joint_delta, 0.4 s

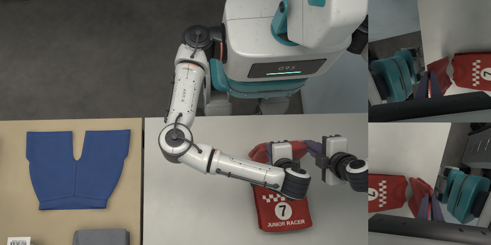R joints 96 19 -86 87 126 -103 -18, 343 -36 234, -50 5 -86, -86 -5 50, 8. L joints 105 29 -97 95 132 -97 -21, 339 88 234, -49 -8 -87, 87 1 -50, 7. Torso joints 345. Base. Camera 546 -310 1246, -29 1 -96, 7 100 -1

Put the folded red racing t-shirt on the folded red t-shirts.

R491475495426480479453497 L494477483435492487456497 B500500500
